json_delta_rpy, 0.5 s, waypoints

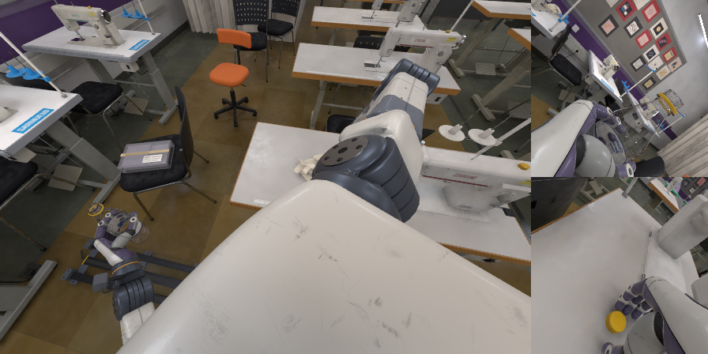R 58 -786 17, 0 0 -100, -91 -41 0, 47, tips 15 16 124, 21 78 125, 4 78 125, -12 79 122, -27 81 109. L 534 56 217, 58 -81 0, -81 -58 -3, 35, tips 16 -23 123, 21 -76 125, 4 -71 122, -12 -73 120, -28 -95 107. Base. Head -51 57. Camera 94 -54 715, 34 -42 -84, -78 -62 0

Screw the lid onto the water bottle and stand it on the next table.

{"right": {"position": {"x": -6.1, "y": -0.5, "z": -3.0}, "rotation": {"roll": 0.2, "pitch": -0.2, "yaw": 0.0}, "grip": 0.40, "thumb": {"thumb_x": 0.1, "thumb_y": 8.8, "thumb_z": -0.2}, "index": {"index_x": 0.0, "index_y": -8.5, "index_z": 0.5}, "middle": {"middle_x": 0.0, "middle_y": -8.4, "middle_z": -0.1}, "ring": {"ring_x": 0.0, "ring_y": -8.8, "ring_z": 0.0}, "little": {"little_x": 0.0, "little_y": -8.1, "little_z": 0.0}}, "left": {"position": {"x": -0.2, "y": -0.1, "z": 0.2}, "grip": 0.21, "thumb": {"thumb_x": -0.2, "thumb_y": -20.8, "thumb_z": -4.8}, "index": {"index_x": -0.3, "index_y": 12.5, "index_z": -1.9}, "middle": {"middle_x": 0.2, "middle_y": 3.9, "middle_z": -1.6}, "ring": {"ring_x": 0.4, "ring_y": 2.9, "ring_z": -0.6}, "little": {"little_x": -0.4, "little_y": -1.7, "little_z": -0.9}}, "base": {"forward": -0.1, "left": -0.2, "turn_left": 0.0}}
